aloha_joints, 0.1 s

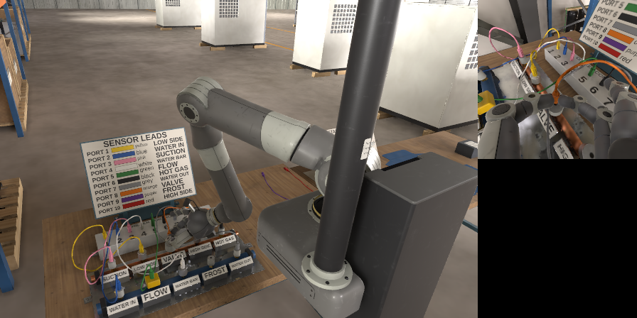R joints -32 72 -19 121 122 90 -105, 555 241 110, 53 64 -55, 77 -64 0, 6, tips 0 -18 159, 30 94 176, 0 11 161, -30 94 176. Torso joints 983. Base. Camera -367 541 898, 76 -47 -45, -51 -86 3
[-0.560, 1.252, -0.336, 2.105, 2.135, 1.568, -1.824, 0.04, 0.000, -0.018, 0.159, 0.030, 0.094, 0.176, 0.000, 0.011, 0.161, -0.030, 0.094, 0.176, 0.983, 0.000, 0.000, 0.000]

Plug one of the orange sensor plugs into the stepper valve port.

[-0.558, 1.267, -0.331, 2.095, 2.139, 1.576, -1.832, 0.00, 0.000, -0.009, 0.154, 0.030, 0.094, 0.176, 0.000, -0.005, 0.152, -0.030, 0.094, 0.176, 0.983, 0.000, 0.000, 0.000]
